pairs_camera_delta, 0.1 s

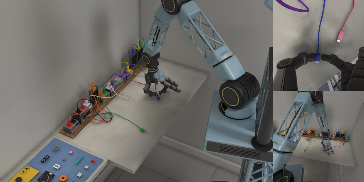R 129 19 2335, 18 78 60, 97 -24 2, 14, tips 0 -20 157, 30 125 157, 0 17 160, -30 125 157. Base. Camera 2290, -2 -79 -61

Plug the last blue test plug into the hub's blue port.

position x=+0 y=+6 z=+7 rotation rx=+0.1 ry=+0.0 rz=+0.0 thumb thumb_x=+0 thumb_y=+0 thumb_z=+0 index index_x=+0 index_y=+0 index_z=+0 middle middle_x=+0 middle_y=+1 middle_z=+0 ring ring_x=+0 ring_y=+0 ring_z=+0 | base forward=+0 left=+0 turn_left=+0.0
